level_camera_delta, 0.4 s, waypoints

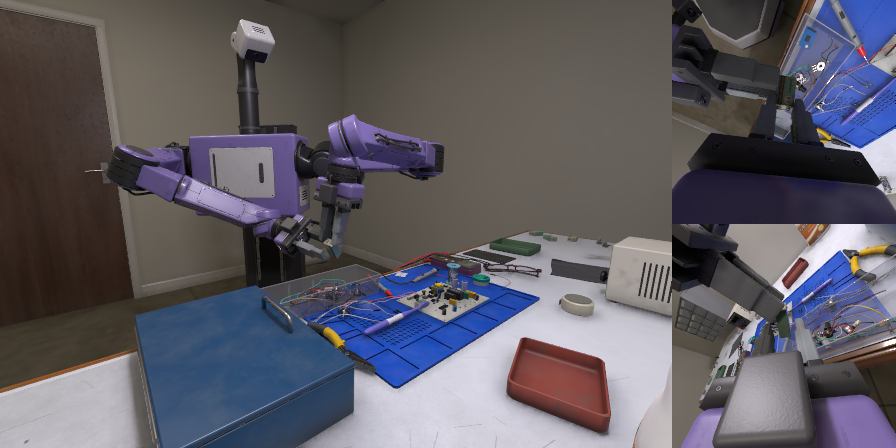R -27 184 680, 76 15 -63, -58 60 -55, 32. L -12 153 651, -18 98 5, 77 17 -62, 24. Camera 294, 0 19 98, 100 1 0

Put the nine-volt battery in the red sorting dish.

R438477540500491500500 L562509447499528481490
